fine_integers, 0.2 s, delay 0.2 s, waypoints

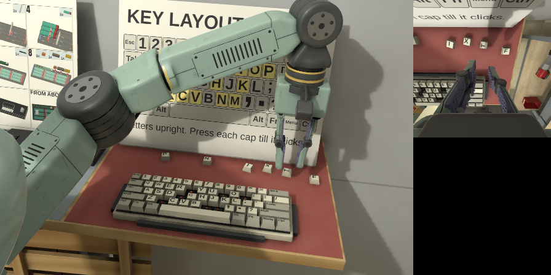R 537 -512 69, -1 1 -100, -21 -98 -1, 24. Camera -89 -306 474, 86 -7 -50, -6 -100 4
53680,-51172,6930,-31132,3263,196,2399

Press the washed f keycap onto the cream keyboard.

55544,-56255,6237,-31207,3323,-68,2400
